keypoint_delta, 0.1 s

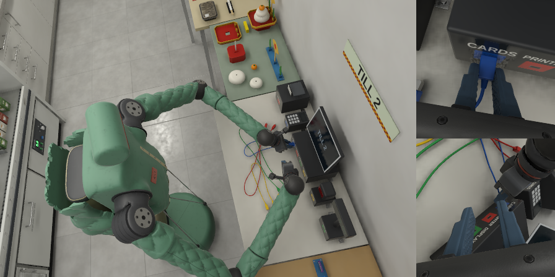R 171 1453 567, -7 70 71, -7 -72 69, 29. L 227 1574 739, 65 75 12, 18 1 -98, 18. Base. Camera 2468, -13 88 45, 99 15 0

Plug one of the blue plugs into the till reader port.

R500500500 L510501502500498518507499483 B500500500
